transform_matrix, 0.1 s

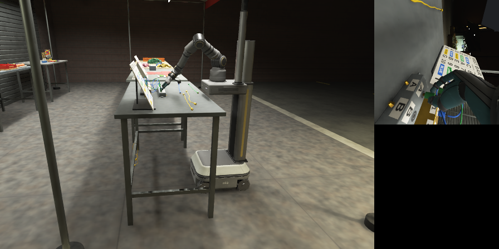R 519 21 883, 66 -9 -74, 23 97 9, 1, tips 12 31 104, 19 50 104, 6 38 53. Base. Camera 620 1943 1203, -15 -94 -31, -99 15 2
matrix: -0.711 0.234 0.663 0.519 0.231 0.968 -0.094 0.021 -0.664 0.086 -0.742 0.883; gripper: 0.001; thumb: 0.012 0.031 0.104; index: 0.019 0.050 0.104; middle: 0.006 0.038 0.053
base: 0.000 0.000 0.000

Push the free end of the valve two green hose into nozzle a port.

matrix: -0.756 0.234 0.611 0.522 0.277 0.961 -0.026 0.023 -0.593 0.149 -0.791 0.890; gripper: 0.002; thumb: 0.012 0.029 0.104; index: 0.018 0.052 0.105; middle: 0.006 0.037 0.055
